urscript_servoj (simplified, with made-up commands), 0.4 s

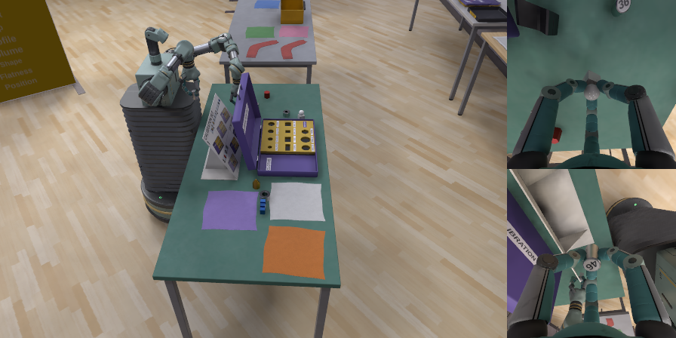R joints 152 59 -104 117 -99 139 58, 300 -301 340, 5 0 -100, -65 76 -3, 20, tips 0 -17 146, 16 10 147, -15 9 146. L joints 106 12 -105 91 -102 93 -108, 490 -1 85, 0 0 -100, -92 -40 0, 18, tips 0 17 146, 14 -8 146, -15 -8 147. Torso joints 253. Base. Camera 764 -2053 1354, -8 75 -66, 100 7 -4
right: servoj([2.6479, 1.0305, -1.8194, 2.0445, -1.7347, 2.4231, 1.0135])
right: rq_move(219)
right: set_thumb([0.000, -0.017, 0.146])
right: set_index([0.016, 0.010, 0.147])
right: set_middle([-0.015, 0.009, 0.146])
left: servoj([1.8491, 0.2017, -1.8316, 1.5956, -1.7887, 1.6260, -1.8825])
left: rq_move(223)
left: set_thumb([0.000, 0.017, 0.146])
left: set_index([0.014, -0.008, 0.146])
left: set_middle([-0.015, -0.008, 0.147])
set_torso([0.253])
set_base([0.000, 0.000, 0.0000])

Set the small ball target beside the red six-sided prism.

right: servoj([2.6494, 1.0310, -1.8206, 2.0431, -1.7360, 2.4251, 1.0103])
right: rq_move(245)
right: set_thumb([0.001, -0.005, 0.139])
right: set_index([-0.002, -0.003, 0.136])
right: set_middle([-0.002, 0.003, 0.139])
left: servoj([1.8746, 0.3931, -1.8635, 1.6761, -1.8010, 1.6374, -1.7777])
left: rq_move(250)
left: set_thumb([0.000, 0.006, 0.140])
left: set_index([-0.001, 0.001, 0.137])
left: set_middle([0.003, 0.002, 0.135])
set_base([0.000, 0.000, -0.0001])
